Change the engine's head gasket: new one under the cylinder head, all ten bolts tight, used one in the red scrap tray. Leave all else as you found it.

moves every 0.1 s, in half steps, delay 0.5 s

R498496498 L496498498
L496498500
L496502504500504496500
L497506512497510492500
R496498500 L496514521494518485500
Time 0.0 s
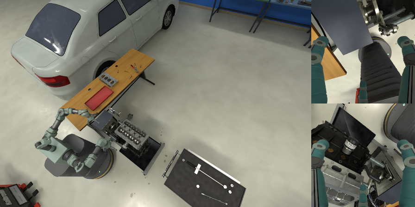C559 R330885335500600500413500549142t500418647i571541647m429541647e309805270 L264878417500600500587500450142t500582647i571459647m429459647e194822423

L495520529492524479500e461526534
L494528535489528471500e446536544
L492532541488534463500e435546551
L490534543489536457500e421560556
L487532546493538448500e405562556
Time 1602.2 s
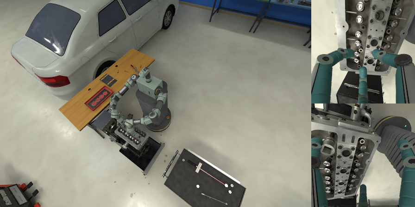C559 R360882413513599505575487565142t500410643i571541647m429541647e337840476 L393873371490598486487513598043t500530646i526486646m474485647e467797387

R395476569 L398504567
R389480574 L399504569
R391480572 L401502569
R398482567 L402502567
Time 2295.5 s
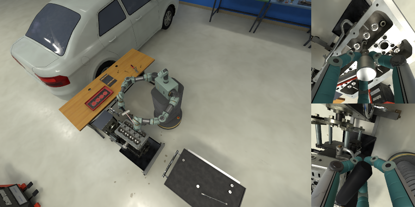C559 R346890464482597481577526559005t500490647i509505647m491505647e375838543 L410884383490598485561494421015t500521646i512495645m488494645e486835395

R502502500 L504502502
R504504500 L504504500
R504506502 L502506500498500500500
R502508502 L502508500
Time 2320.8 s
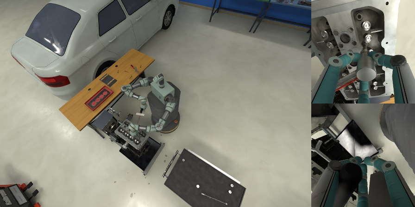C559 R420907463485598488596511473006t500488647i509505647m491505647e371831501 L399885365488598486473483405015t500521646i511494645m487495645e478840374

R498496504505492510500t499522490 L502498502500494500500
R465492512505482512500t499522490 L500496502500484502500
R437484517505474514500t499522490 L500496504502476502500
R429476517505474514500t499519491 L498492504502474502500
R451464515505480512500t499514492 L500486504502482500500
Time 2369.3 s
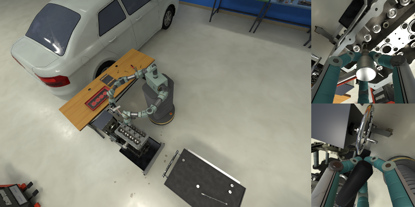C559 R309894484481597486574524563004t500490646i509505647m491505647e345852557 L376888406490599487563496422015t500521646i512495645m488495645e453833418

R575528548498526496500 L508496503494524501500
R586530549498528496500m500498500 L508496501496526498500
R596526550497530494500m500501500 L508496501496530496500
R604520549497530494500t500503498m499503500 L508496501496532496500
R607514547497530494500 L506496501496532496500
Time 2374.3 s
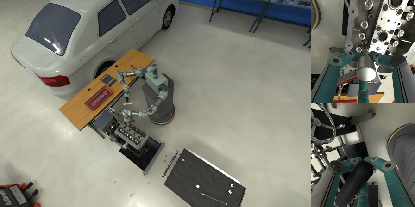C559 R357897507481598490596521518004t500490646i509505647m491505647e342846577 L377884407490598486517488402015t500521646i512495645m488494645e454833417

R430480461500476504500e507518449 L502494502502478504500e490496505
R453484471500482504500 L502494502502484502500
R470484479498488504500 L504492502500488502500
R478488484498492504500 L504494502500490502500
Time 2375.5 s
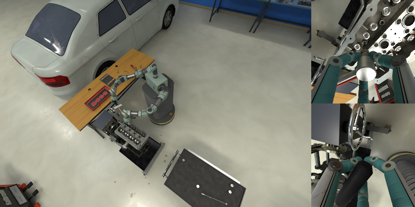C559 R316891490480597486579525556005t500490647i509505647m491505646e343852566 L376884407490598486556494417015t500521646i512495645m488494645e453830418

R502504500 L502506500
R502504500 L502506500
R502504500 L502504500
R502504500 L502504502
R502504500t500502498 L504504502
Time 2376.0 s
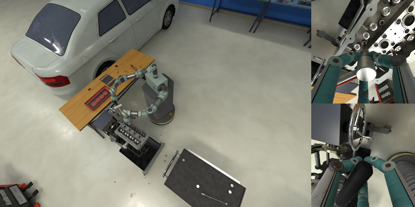C559 R317891490479597486579525556004t500490647i509505647m491505646e343852565 L376884407490598486556494417015t500521646i512495645m488494645e453830418

R502504500m501496499 L502506502
R502506500 L502506502
R502506500t500501499 L502506500
L502502502
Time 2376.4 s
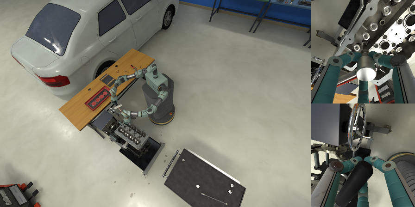C559 R316893490480597486579525556005t500490647i509505647m491505647e343854565 L376886406490598486555494417015t500521646i512495645m488494645e453832418

hold
hold
Rt500502500
Li471526470m528521475
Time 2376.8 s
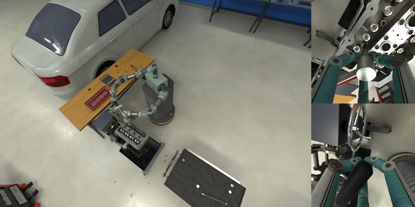C559 R316894489480597486579525556004t500490646i509505647m491505646e344855565 L376888406490598486555494417015t500521646i512495645m488494645e453833418

Rm500497500 L502496502
L502498502
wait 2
R519504512498506498500t500503499m500497499 L504498502498506500500
R537514522498512498500 L506498503496512500500
R558522534498518498500 L508498503496518500500
R568526537498520496500m500498499 L508498503496522500500
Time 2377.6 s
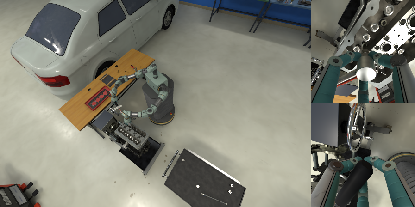C559 R316895489479597486579525556005t500489647i509505647m491505647e344856565 L376889406490598485556494417015t500521646i512495645m488495645e453834418

R583530542499524494500t500507497m500501500 L506498501496524500500
R593532545497526494500t500512495m500502500 L506498499496526498500
R605530547497526494500t500518494 L506498499496528496500
R611524547498526496500t500521492 L506498499496530496500
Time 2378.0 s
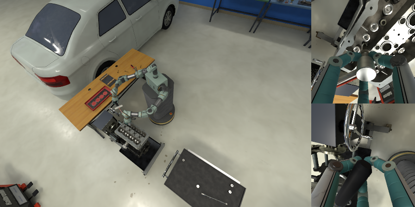C559 R320897492479597485582526551007t500486648i509505647m491503646e343856568 L376889406489598485551492414015t500521646i511495645m488495645e454834417

R617520542497526494500t500523491m500501500 L506498499496530496500
R620518536498528496500t500525490 L506496499496530496500t500465477i473528470m529519475
R622518531495528494500t500526490 L504496500498530496500
R626518529498528496500t500526490e500498482 L504496500498530496500
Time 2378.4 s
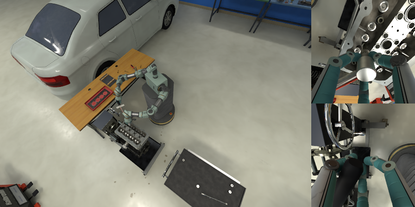C559 R332902498479597487589524538012t500478650i509505647m491504646e343857575 L377889406488598485538490408015t500521646i511494645m487495645e455835416

R629518525498526496500t500526489 L504496500498530498500
R633516520498526496500t500525489 L504498500498530498500
R632514514498526496500t500525488 L504496500498530498500
R634514510498528496500 L504496500498530496500m530518475
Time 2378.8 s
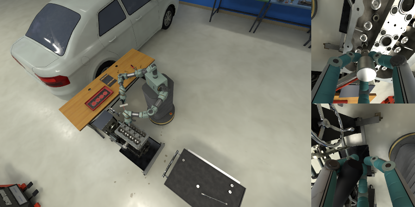C559 R345904503480597489594522524010t500481649i509505647m491505646e342855578 L377889406488598484524488404015t500521646i511494645m487496645e456836416

R629514505500526496500 L504498500498530496500
R625512501500524498500t500524488 L504498500498528496500
R614510498500520498500 L504498500498526498500
R608506497500518500500e519488412 L504496502498522498500i473529469
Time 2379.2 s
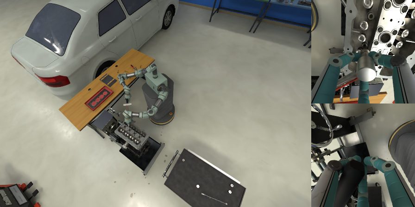C559 R364907506481598490598520506007t500486648i509505647m491505646e342852573 L377889406488598485506486401015t500521646i511494645m487496645e456837416

R598504494500516500500e525492413 L504498502498520500500e488504505
R592504494502516502500 L502498502498518500500
R586502493502514502500 L502496502500518500500
R582502493502512502500 L504498502500516500500
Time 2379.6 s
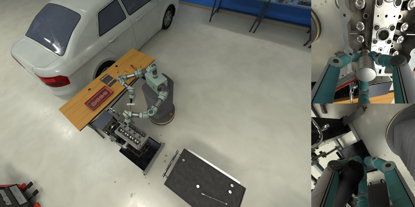C559 R380909507483598491598516490006t500488647i509505647m491505646e344849563 L377889406488598486491484402015t500521646i511494645m487495645e456838416

R576502492502510504500 L504498502500514500500
R570500493502510504500t500523489 L502498502498514500500
R565500491503508506500 L502496500498512500500i473530469m530517475
R561498492502508504500 L502496500500512500500
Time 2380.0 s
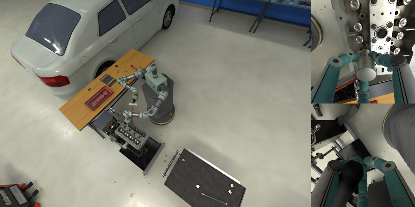C559 R389910506484598491597514482006t500488647i509505647m491505646e345849555 L377889406488598485482483403015t500521646i511494645m487495645e457838415

R554498494t500523490 L502498502500508500500
hold
hold
hold
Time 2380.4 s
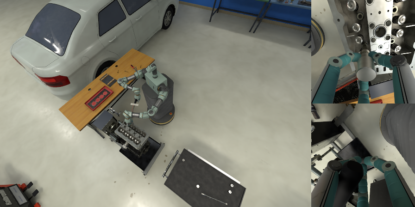C559 R396910504485599492596512475006t500488647i509505647m491505646e348847548 L378889406488598486476483405015t500521646i511494645m487495645e457838415

R534496498
R528496499505500510500
R501494506505492510500 L502496502502494502500m531516475
R467490513505482512500e486504536 L500496502502484502500
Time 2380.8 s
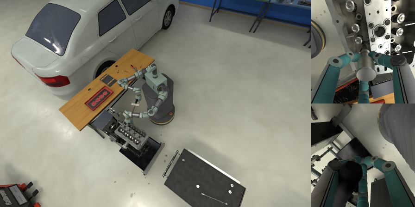C559 R399911504487599492596511473006t500487647i509505647m491505646e349847544 L378889406488598486473483405015t500521646i511494645m487495645e457838415

R440482518505474512500 L498494502502476502500
R431474517505474514500 L498492504502476500500
R453464515505482512500t500515492 L501486506500482500500
R479454512t500511493 L503480506
R499450508t500508495 L504476504
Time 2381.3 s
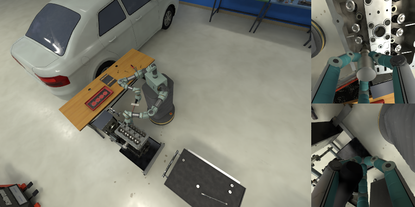C559 R397911504487599492596511475005t500489647i509505647m491505646e349847546 L378889406488598486475483405015t500521646i511494645m487495645e457838415

R503452508501498506500t500506495 L504472504500500500500
R489454507501494506500t500504496 L505466506500496500500
R471454509500490504500t500502497m501495499 L505460508500492502500
R449454511500486502500t500500499m502494499 L505458508500486502500
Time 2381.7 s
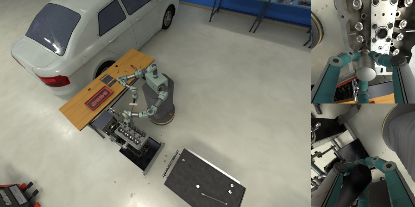C559 R386906507484598492598515489001t500499644i509508647m490508647e344846559 L377887406490598485489484402015t500521646i512495645m489494645e454836417

R437454511500482502500t500499500e489496564 L505460508500482502500
R424454508502480504500t500498500m502495499e490504561 L505460508500480502500i471528468m528519475
R418454505502476504500t500498500m502495498 L505462508500478504500
R405458498503474506500t500497501 L505468506502474504500
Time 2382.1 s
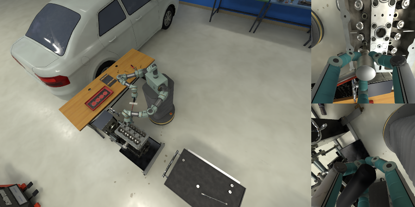C559 R385900508482598492598518492001t500499643i510508647m490509647e344840559 L377884407490598486490485402015t500521646i513495646m489494645e454834417

R397462493503470506500t500497501m503496498 L504476504502470504500
R388470484503468506500t500498501 L502484504502468504500
R381474476503466506500t500499501 L500488502503466506500
R376476469503464506500 L500494502503466506500
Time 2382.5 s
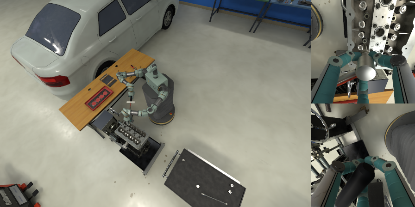C559 R372892509481598491598519504002t500495644i510506647m490506647e342838571 L378877408490598485503486401015t500521646i512495645m489494645e454829418

R377476461503464506500e502542480 L502494502503464506500
R378474452501464508500 L502494502503466506500
R384472446501464508500m501497500 L502492502503464506500
R387472439501464508500 L502496502503464506500
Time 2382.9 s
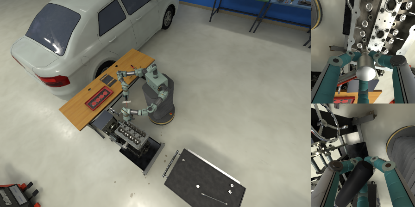C559 R352887507481598490595521523004t500490646i509505647m492505646e341842578 L378874408490598485522488403015t500521646i512495645m489494645e454826419

R395472437503464508500 L502494502503466506500
R418476444503470506500t500502499m501497499 L504494502502472504500
R441480456501478506500 L504494500502480504500
R463484470499486506500t500503499m501497498 L504494502500486502500
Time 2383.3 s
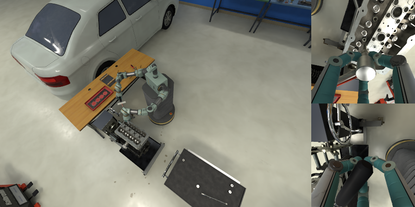C559 R333884500481597488588523541004t500489647i509505647m492505646e342846576 L377874408490598485540491409015t500521646i512495645m489494645e454825419

R476486478498490504500 L504494502500492502500i470527468m528519476
R489490489
R498490496
R502492500 L504494502500500500500
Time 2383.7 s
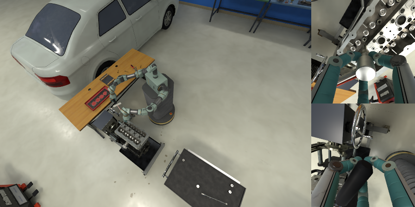C559 R315881490481597486578524558005t500489647i509505647m491505647e343849564 L377875408490598485558494419015t500521646i512495645m489494645e454823419

hold
hold
hold
hold
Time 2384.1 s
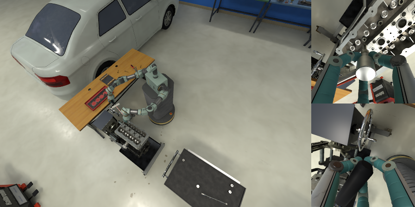C559 R310880486480597485574525563005t500490647i509505647m491505646e345849557 L377875408490598486562495422015t500521646i512495645m489494645e454823419

Rm501496499
L504492502
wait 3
B500499500
Lm527520476 B501497500
B501495500
B502493500
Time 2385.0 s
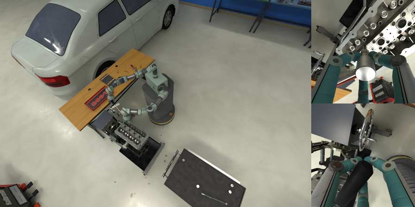C559 R310880486480597485574525563005t500490647i509505647m491505647e345849557 L377874408490598486562495422015t500521646i512495645m489494645e454823419

B502492500
B502491500
B502490500
B503490500
Rm502495499 B503489500
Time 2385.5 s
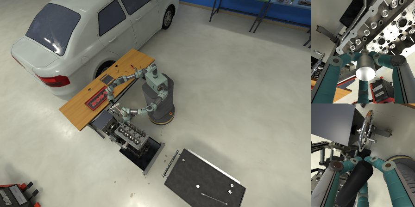C559 R309880487480597485574525563005t500490647i509505647m491505647e344849558 L376874409490598486562495422015t500521646i512495645m489494645e453823420

B502489500
B502489500
Rt500502498 B503490500
B503491500
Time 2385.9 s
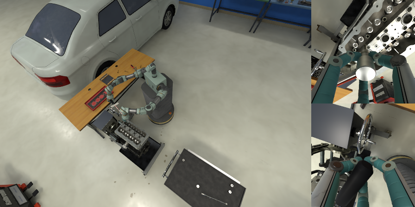C559 R306880489480597485574525563005t500490647i509505647m491505647e341849560 L373874411490598486562495422015t500521646i512495645m489494645e451823422

B502492500
Rt500503499m502496498 B501493500
B501494500
B501495500
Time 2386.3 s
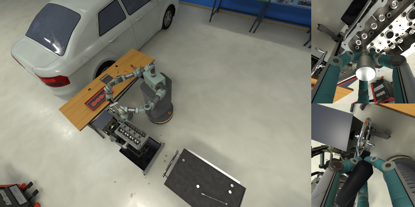C559 R303880492480597485574525563005t500490647i509505647m491505647e338849563 L370874414490598486562495422015t500521646i512495645m489494645e447823425

hold
Li469526467m527520477
B501498500
B501496500
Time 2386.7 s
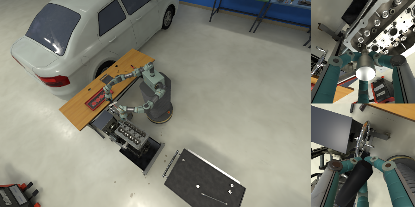C559 R300880494480597485574525563004t500490646i509505647m491505647e335849565 L367874416490598486562495422015t500521646i512495645m489494645e444823427

B502494500
B502492499
Rm501497499 B502491499
B502490500
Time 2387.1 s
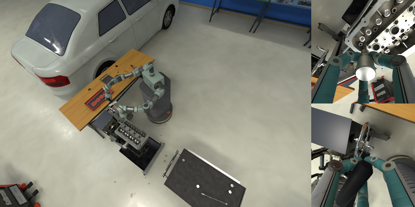C559 R299880495480597485574525563004t500490646i509505647m491505646e334849566 L366874417490598486562495422015t500521646i512495645m488494645e443823428

Rt500503499 B502490500
B503490500
B502492500
B502494500
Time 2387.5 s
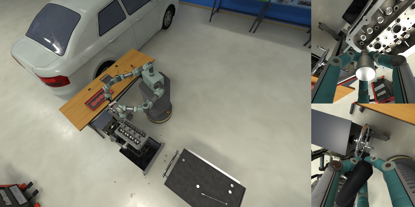C559 R297880496480597485574525563004t500490646i509505647m491505646e332849567 L364874418490598486562495422015t500521646i512495645m488494645e441823429

hold
hold
hold
R507510491504500498500 L507510491502500498500
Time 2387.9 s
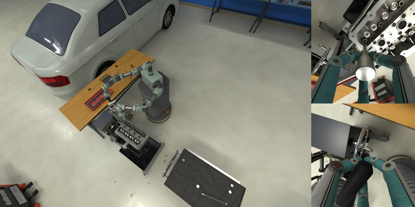C559 R294880499480597485574525563004t500490646i509505647m491505647e328849570 L360874421490598486562495422015t500521646i512495645m488494645e438823432

R506524483506500495500 L506526483504500496500
R504538481 L502540482506500495500
R501536488 L501540486
R500528496 L499530494
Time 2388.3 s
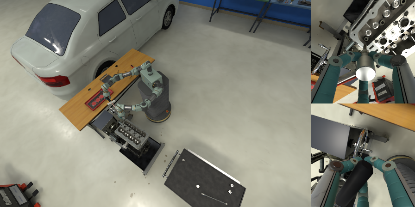C559 R293880500480597485574525563004t500490646i509505647m491505647e328849571 L360874421490598486562495422015t500521646i512495645m488494645e437823432

R500518500 L502518500
Rm501496498 L502506502
hold
L504496502
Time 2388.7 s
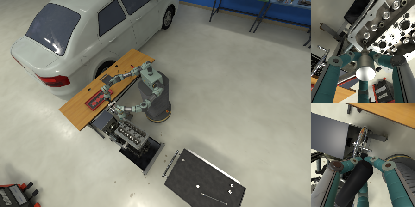C559 R293885497482598487574522564004t500490646i509505647m491505647e329850567 L360879419492599488562496422015t500521646i512495645m488494645e436826432

Lt501465477m526521477
hold
R504494504m501497500
R502498504 L502498504
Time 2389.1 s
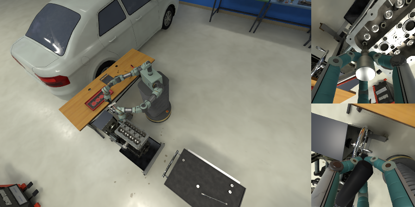C559 R293889496482598487574522564004t500490646i509505647m491505646e330853566 L360884418492599488562496422015t500521646i512495645m488494645e435829432

R500504504 L502502504498502500500
R500506504m501496499 L500506504
R502506502 L502506502
R502504502 L502504500
R502502502 L504504500
R502502502 L502504500
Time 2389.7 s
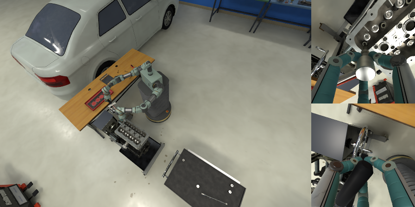C559 R293889496482598487574522564005t500490646i509505647m491505647e330853566 L359884418492599488562496422015t500521646i512495645m488494645e435829432

R502504502 L502504502
R502506502 L502506500
R502506502 L502506502
Rm502496498 L504504502
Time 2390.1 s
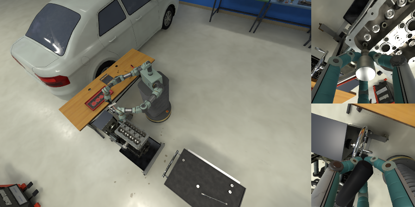C559 R292892496482598487574522564005t500490646i509505647m491505647e330855566 L359886418492599488562495421015t500521646i512495645m488495645e435831432

L504498502
hold
hold
R518504514498506500500 L504496502498506500500
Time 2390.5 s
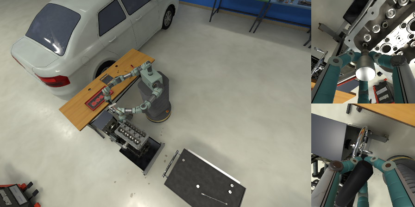C559 R292893496482598487574522564005t500490646i509505647m491505647e330856566 L359888418492599488562495421015t500521646i512495645m488494645e435832432

R535512527496512500500m501496499 L506498503494512503500
R554522539496518500500t500502499 L509498505492518503500
R565524543496522498500 L511498505492520503500
R575530546496526498500 L508498503494524501500
R586530549496528498500m500500501 L508498501494528501500
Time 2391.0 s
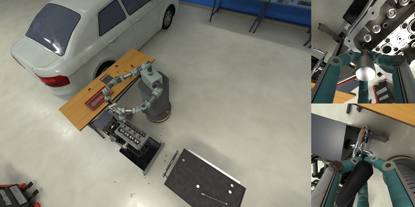C559 R292894496482597487574522564004t500490646i509505647m491505646e330857566 L359888418492599488562495421015t500521646i512495645m488494645e435832432

R598526550496528496500m499502501 L506498501494530499500
R604520549497530494500m499503501 L508498501496532496500
R609516545497530494500 L506498499496532496500
R611514541497532494500t500504499 L506496499498532496500
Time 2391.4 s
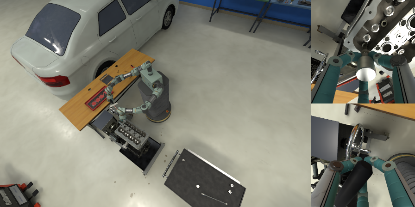C559 R299897501480597487579524556003t500490646i509505647m492503646e328860574 L359889418489598485555493417015t500521646i512495645m488495645e437833431

R616514536497532494500e497494512 L506496499498532496500
R618512532497532494500 L506496499497532494500
R619512526497530494500t500506498 L506496499495532494500
R623512521497530494500t500507498 L506496499495532494500
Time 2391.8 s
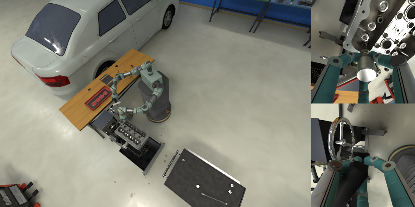C559 R316903510479597488589524539005t500489647i509505647m491504647e327861587 L360889418487598484538490408015t500521646i511495645m487495645e439834429

R626512515497530494500t500508497 L506496499496532496500
R628510511497532494500t500509497 L506496497496532496500
R629510505498532496500t500510496e510482421 L506496497496532496500
R631510498498532496500t500511496e515482408 L506496497498534496500m528519477
